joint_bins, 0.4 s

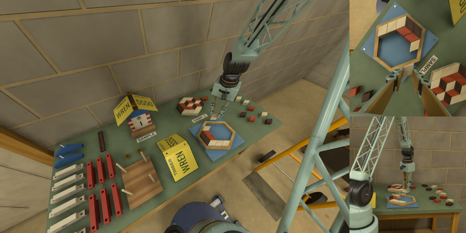R joints -26 31 118 -2 30 26, 622 289 92, 2 -1 -100, -3 100 -1, 33. Torso joints 47. Base. Camera 45 251 671, 54 34 -77, 53 -85 0

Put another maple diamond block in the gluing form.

119 122 145 128 117 142 37 128 128 128 128
